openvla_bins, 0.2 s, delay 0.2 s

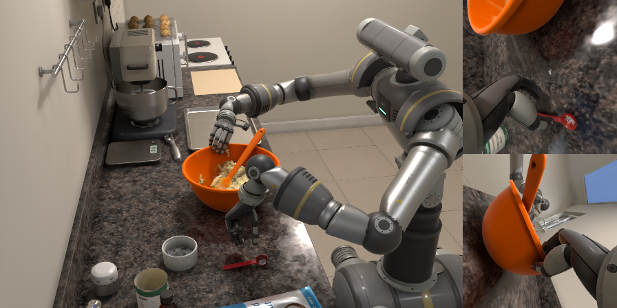R -35 -10 1637, -34 92 -20, 19 -14 -97, 0, tips 12 30 104, 18 41 105, 3 43 106, -11 47 102, -24 41 92. L 38 221 1316, 15 99 -2, 69 -12 -71, 43, tips 12 -12 105, 20 -67 105, 5 -67 105, -9 -34 56, -18 -33 50. Camera 1769, -3 -89 -46

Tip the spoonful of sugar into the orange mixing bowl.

128 128 128 128 128 128 0 128 128 128 128 128 128 128 128 128 128 128 128 128 128 128 128 127 125 144 149 135 135 128 128 128 128 128 128 128 128 128 128 128 128 128 128 128
